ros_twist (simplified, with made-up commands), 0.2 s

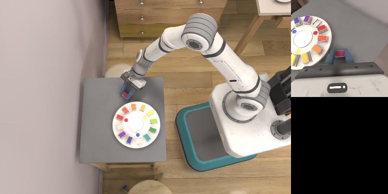R 564 -197 822, 55 38 -75, 56 -83 0, 31. Base. Camera 570 260 2072, -7 -32 -95, -97 24 0

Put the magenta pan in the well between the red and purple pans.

twist: {linear: {x: 0.001, y: -0.001, z: 0.013}, angular: {x: 0.00, y: 0.00, z: 0.06}}
gripper: {position: 0.026}
cmd_vel: {linear: {x: 0.000, y: 0.000}, angular: {z: 0.00}}
